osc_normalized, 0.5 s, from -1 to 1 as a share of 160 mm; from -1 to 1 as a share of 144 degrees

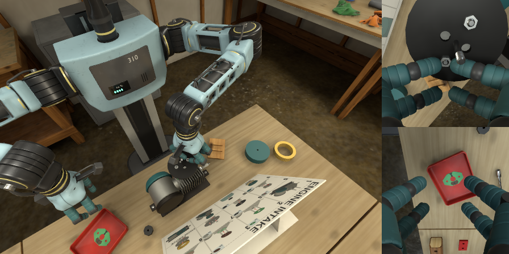R 411 -266 216, 0 0 -100, 100 0 0, 41, tips 18 -29 131, 19 29 131, -19 28 131, -19 -29 131. L 437 43 179, 0 0 -100, -87 -49 0, 7, tips 19 12 110, 19 -11 109, -19 -11 109, -19 11 109. Base. Camera 706 -87 723, -54 28 -79, 54 84 -7

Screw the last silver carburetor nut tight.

[0.000, 0.000, 0.000, 0.000, 0.000, 0.000, 0.25, 0.000, 0.000, 0.000, 0.000, 0.000, 0.000, 0.000, 0.000, 0.000, 0.000, 0.000, 0.000, -0.022, -0.027, 0.001, 0.001, 0.000, 0.136, 0.87, 0.000, 0.000, 0.000, 0.000, 0.000, 0.000, 0.000, 0.000, 0.000, 0.000, 0.000, 0.000, 0.000, 0.000, 0.000]
